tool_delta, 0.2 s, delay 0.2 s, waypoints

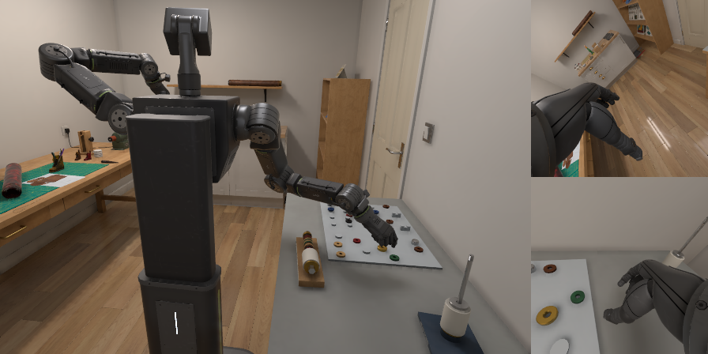R 404 515 889, 31 90 30, 69 0 -72, 30, tips 13 10 105, 13 69 105, 5 37 62, -8 34 55, -18 33 50. L -432 141 1334, 0 100 0, -13 0 -99, 81, tips 13 10 103, 18 -89 104, 3 -89 105, -11 -90 102, -24 -88 86. Base. Camera 626, 1 31 95, 100 -2 0

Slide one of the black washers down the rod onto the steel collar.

R542442526509501481501t499500500i500500500m500500500r500500499l500501499 L500500500500500500500 B500500500
